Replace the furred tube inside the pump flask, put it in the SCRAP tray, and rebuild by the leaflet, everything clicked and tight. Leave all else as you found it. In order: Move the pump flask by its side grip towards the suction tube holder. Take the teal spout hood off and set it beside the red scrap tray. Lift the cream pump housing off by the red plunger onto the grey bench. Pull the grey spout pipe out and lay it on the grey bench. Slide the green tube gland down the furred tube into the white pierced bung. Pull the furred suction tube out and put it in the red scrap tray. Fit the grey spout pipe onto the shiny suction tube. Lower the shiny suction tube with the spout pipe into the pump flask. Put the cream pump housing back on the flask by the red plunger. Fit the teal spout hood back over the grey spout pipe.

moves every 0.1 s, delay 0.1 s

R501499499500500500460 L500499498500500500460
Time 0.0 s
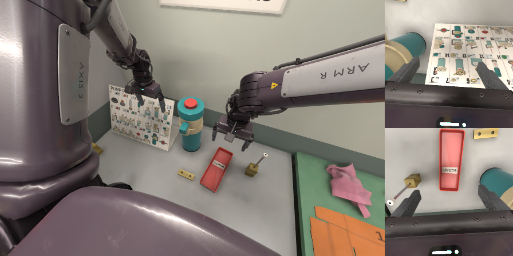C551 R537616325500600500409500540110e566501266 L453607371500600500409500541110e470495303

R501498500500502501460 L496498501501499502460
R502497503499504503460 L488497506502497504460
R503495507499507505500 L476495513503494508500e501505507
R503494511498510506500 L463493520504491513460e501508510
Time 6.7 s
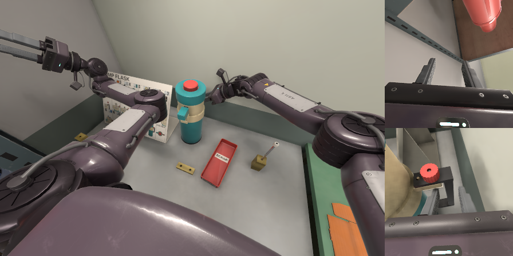C551 R511610392427557537545500589036e575555288 L374531351443439445579442483050e468572333

R489508503500499500500
R491507502
R495503500
R499500498
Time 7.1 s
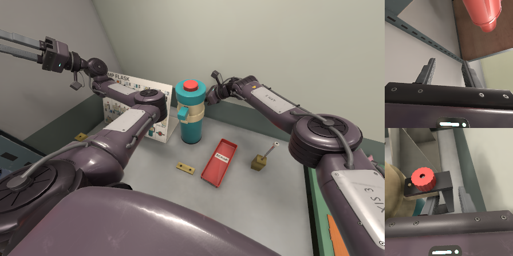C551 R506614395426557535543500590036e565559290 L374531351443439445579442483050e468572332

hold
R501499497500500500464
hold
hold
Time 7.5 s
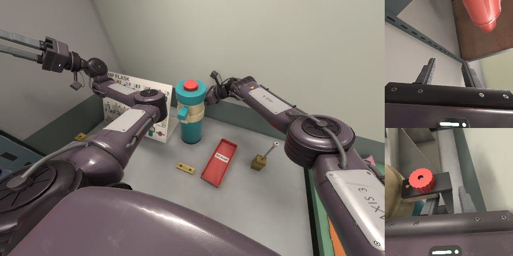C551 R506615396426557536544500590036e563560290 L374531351443439445579442483050e468572333

hold
R501498497501500500500
hold
hold
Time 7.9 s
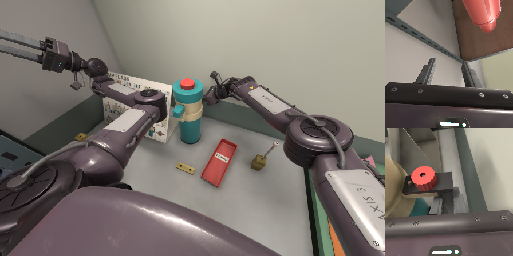C551 R506615395426557535543501590015e563560290 L374531351443439445579442483050e468572333

hold
hold
L508493496498498504500
R501498499 L517486493495494508500
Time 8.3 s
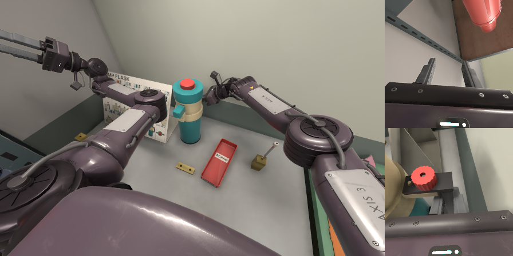C551 R506615395426557534542501591015e563560290 L374531351443439445579442483050e468572333

R503495497500503500500 L530478490492489512500e493536490
R506491495500504501500 L542472487490485515500e490545485
R509488494500504502500 L553471484490481516500e487549480
R510485491499503503500 L559472482491477515500e483546478
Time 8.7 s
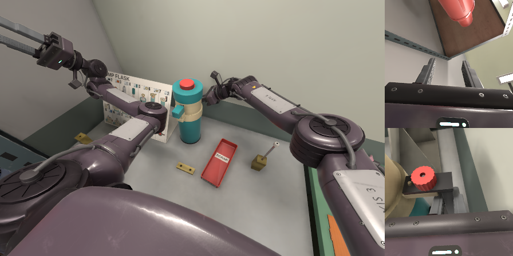C551 R507614394427557537545500589015e568558289 L386522348463424446589455502050e466584328

R510484488497503504500 L562477481495476512500
R512483487496504504500 L562482480499476510500
R515486487496506504500 L562488480501476508500
R518489487497508503500 L562492479504477507500
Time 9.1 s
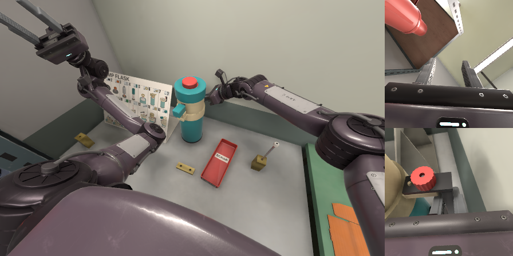C551 R511609391428556542550500586015e580555286 L412513341497416446589473537050e461601320

R522491485497510503500 L561495478508480505500
R526490483497511503500 L560497476510482503500
R529491481496512504500 L559500474512484502500
R529493481496513504500 L557503473514487501500
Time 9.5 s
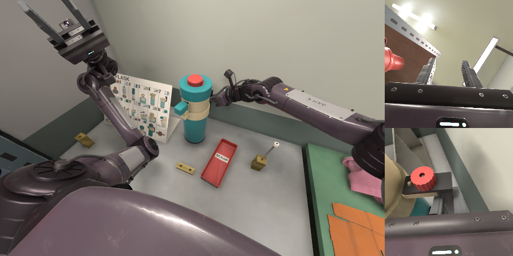C551 R520606386435555552563501578015e594553278 L439511332520422441576474560050e454610312

R528495481497514503500 L552504474514490499500
R526497482498514503500 L545504475513493499500
R525497483498513503500 L534503480510496499500
R523498484498512504500 L522502486507498499500
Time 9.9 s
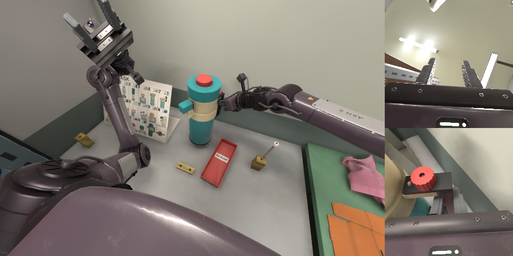C551 R532605379448555565579502562015e606553269 L462513321529435430566461564050e446613309

R518498486498510504500 L510501492504498500500
R512498489498507503500
R506497494
R502497497
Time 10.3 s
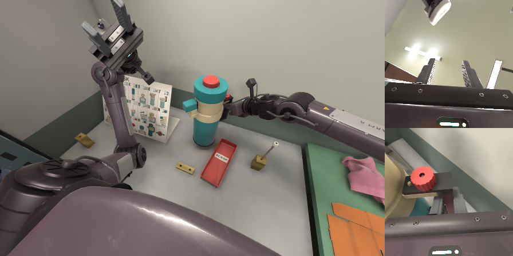C551 R540606374458556572587503549015e612554262 L467514318531439427564456563050e443613309

R500498498499500504500
L501499498
hold
R500496497
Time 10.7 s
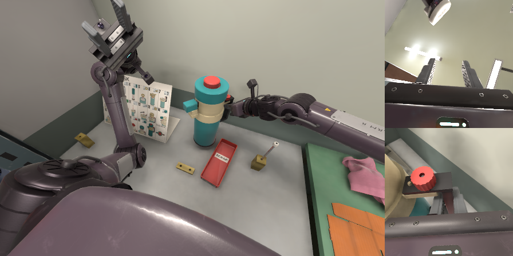C551 R541606374458555572587503549015e612554262 L467514318531439427564456563050e443613309

R500496497499501504500
R501499497 L503499495501500500500
R502505497499500503500 L509500492503501499500
R504510497 L519502487506501499500
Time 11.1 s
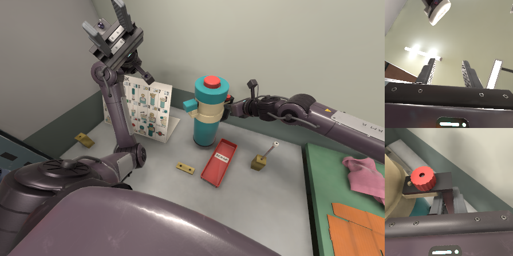C551 R541606374459555573588503548015e613554261 L468514318531440426564456563050e443613309

R504512497499500502500 L528503482509500499500
R503511497 L536505476511501499500
R501507497500500503500 L542506472513503499500
R501503497500500503500 L545507471513505501500
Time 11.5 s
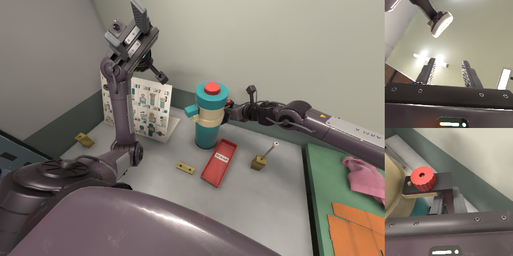C551 R543612374459555573588501548015e613557261 L479515311528449419564447556050e440610312

R501503497499500502500 L546508472513506504500
R500501498 L545508475512506507500
L540509479511504508500
R499500497 L532508484509503507500
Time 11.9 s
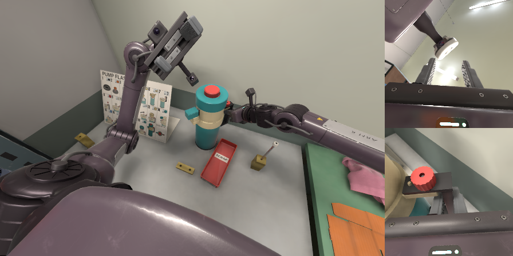C551 R543614374460555573588501548015e613558261 L499519300522466408571441539050e437598322

L522506488507502506500
L512503493504501504500
L504500496
hold
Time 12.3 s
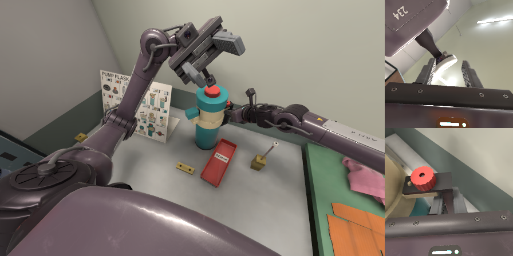C551 R543614374460555573588501548015e612558261 L509522295521478405577443530050e437588328

hold
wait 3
L499500499
hold
L499499498
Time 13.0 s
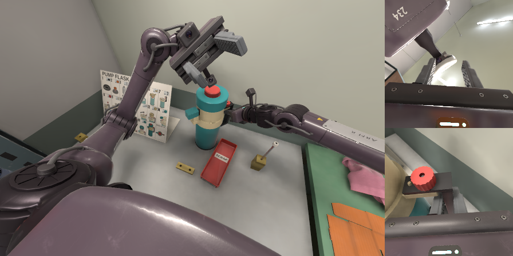C551 R543614374460555573588501548015e613558261 L509522295521478405577444530050e437588328

hold
hold
R500497498499500503500
hold
hold
R500497498499500503500
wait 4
R500497498499500503530
R500499498500500500500
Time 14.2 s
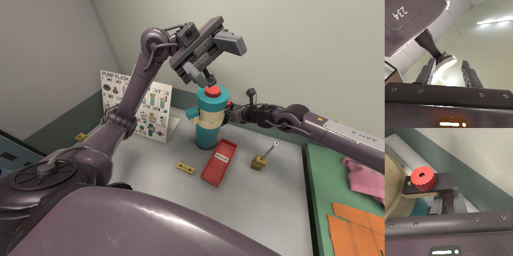C551 R543614374460555573588501548015e613558261 L509522295521478405577444530050e437588328

hold
hold
hold
hold
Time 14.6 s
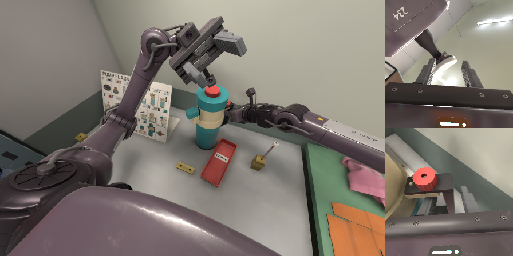C551 R543614374460555573588501548045e613558262 L509522296521478405577444530050e437588328

R500500499
R500498496501500499500 L503501497502500501500
R501496491 L508503496503500503500
R505492486501499499500 L517507494505500506500
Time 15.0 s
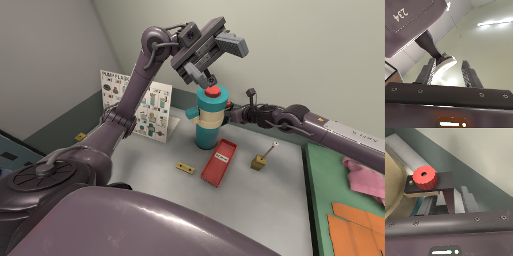C551 R543614373460555574588500548045e613558261 L510523295521480404578444529050e437587328

R509488482 L527512492508500509500
R511485480 L534517493512499512500
R511484479 L538523496516497515500
R509486482 L535526500517495515500
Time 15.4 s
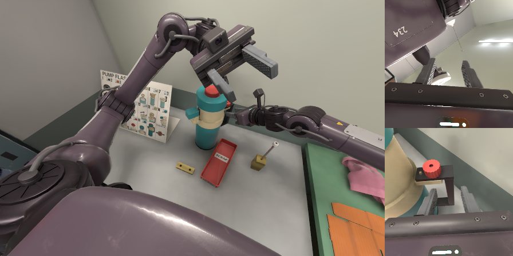C551 R547609366460555574588499548045e617556254 L523529293524497403585453522050e438574333

R506490486 L529526504517494514500
R503494492 L520522506514495510500
L511515505510497506500
L505508502506498503500
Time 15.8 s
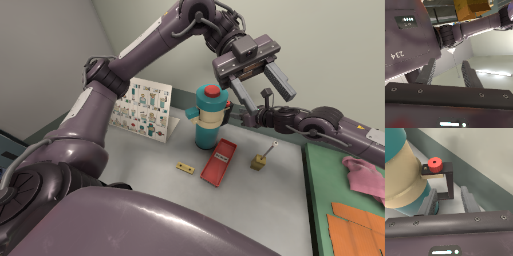C551 R550605361460555574588499548045e620554249 L534540296528523407591464519050e441551337

L501503499503499501500
L500500498
hold
hold
